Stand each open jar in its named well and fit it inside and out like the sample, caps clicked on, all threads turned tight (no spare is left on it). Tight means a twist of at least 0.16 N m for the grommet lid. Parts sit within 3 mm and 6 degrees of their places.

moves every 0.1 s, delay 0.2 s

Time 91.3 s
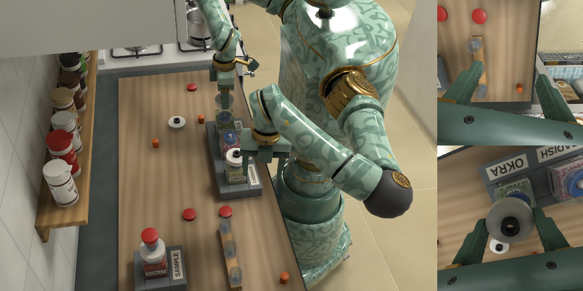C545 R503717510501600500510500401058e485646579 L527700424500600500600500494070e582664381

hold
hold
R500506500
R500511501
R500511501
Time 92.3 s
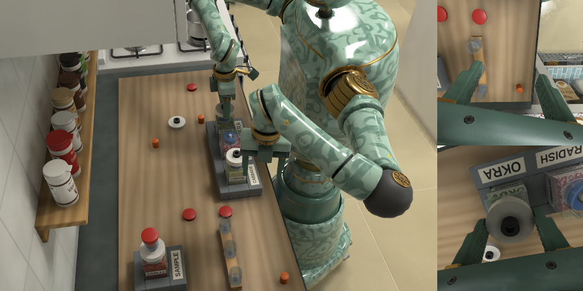C545 R503724509501600500515500401058e484650576 L527700424500600500600500494070e582664381

R500500501500512500500
R500501500500532500500
R500501500500547500500
R500501500500552500500
R500501500500553500500
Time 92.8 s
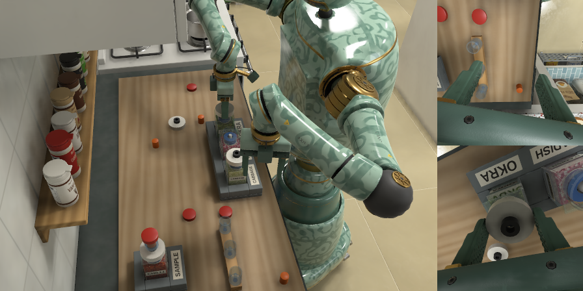C545 R503724509500600500494500400058e483651577 L527700424500600500600500494070e582664381

R500501500500553500500
R500501500500554499500
R500501500500553499500
R500501500499553500500
R500501500499553500500
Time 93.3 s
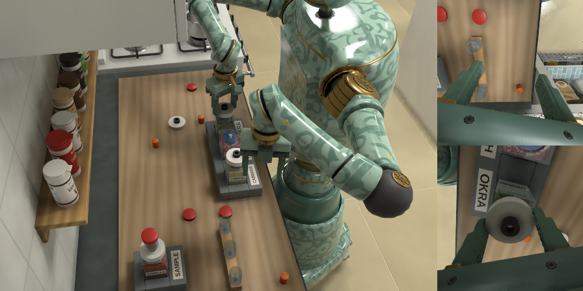C545 R503724509500600500414500449058e482655577 L527700424500600500600500494070e582664381

R500501500500552500500
R499501500500553499500
R499501500499553499500
R500501500499553500500
R500501500499553500500
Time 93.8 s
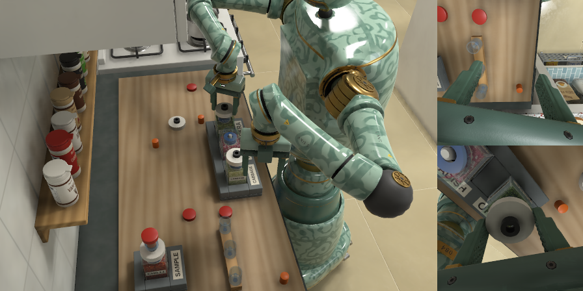C545 R503724509500600500409500542058e482661577 L527700424500600500600500494070e582664381

R500500500499553499500
R499501500499553499500
R500501500499553500500
R500501500499553500500
R499501500499553500500
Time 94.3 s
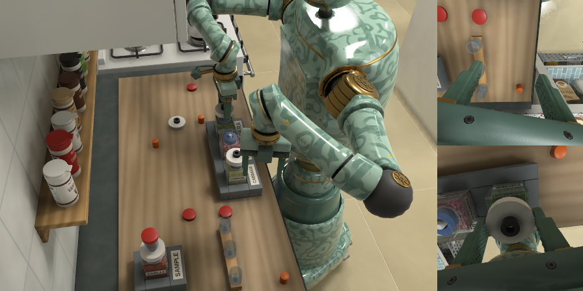C545 R503724509500600501484500599058e481669578 L527700424500600500600500494070e582664381

R499501500499552500500
R499501500499552500500
R499501499499552500500
R499501500499553501500
R499501500499553501500
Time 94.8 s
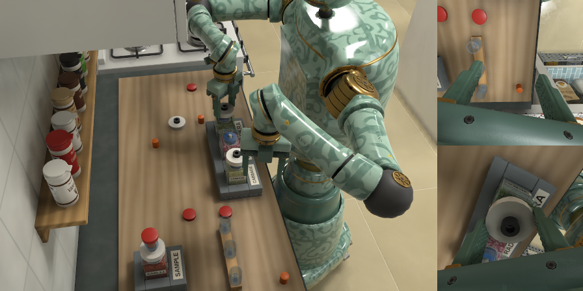C545 R503725509501600500573499569058e481677578 L527700424500600500600500494070e582664381

R499501500500552501500
R499501500500541501500
R499501500500520500500
hold
R499500500500500501500
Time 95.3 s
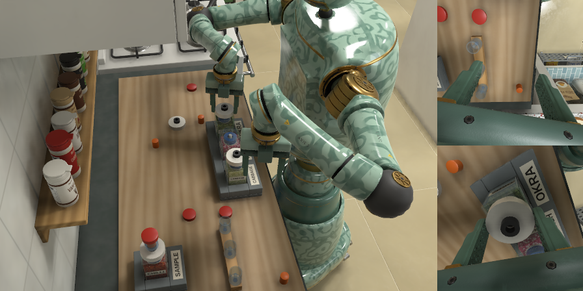C545 R503725509500600500599500485058e483685577 L527700424500600500600500494070e582664381

hold
hold
R499500500500500501512
hold
hold
hold
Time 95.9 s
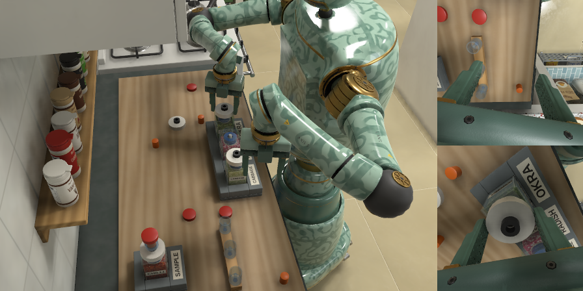C545 R503725509500600500598500479071e483686577 L527700424500600500600500494070e582664381

R501500500500487500500
R501500500500466500500
R500500500500452500500
R500499500500447500500
R500499500500447500500
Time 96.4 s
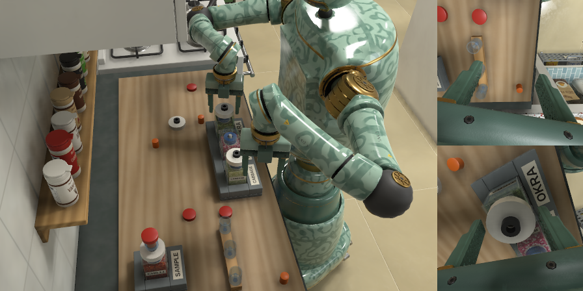C545 R503725509500600500600500502070e482683577 L527700424500600500600500494070e582664381

R501499501500447500500
R501500501500447501500
R501500500500447501500
R500499500500447500500e500487499
R500499500500446500500
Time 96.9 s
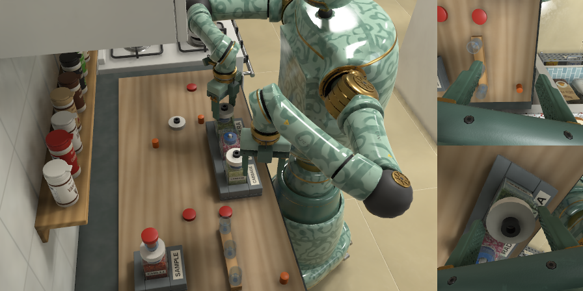C545 R503725509500600500554500584070e481674578 L527700424500600500600500494070e582664381

R500500500500447500500
R501500500500447501500
R501500500500447501500
R501499501500447500500
R500499500501446500500
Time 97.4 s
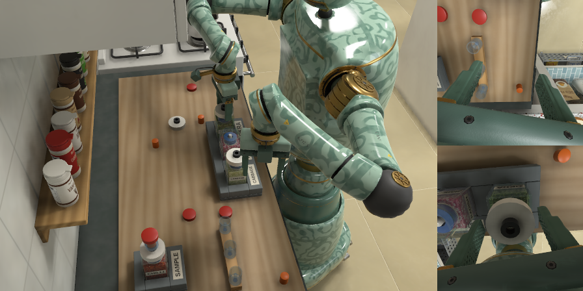C545 R503725509500600500459500591070e481666578 L527700424500600500600500494070e582664381

R500499500500446500500
R501500500500447500500
R501500501500447500500
R500500501500447500500
R500499500500446500500
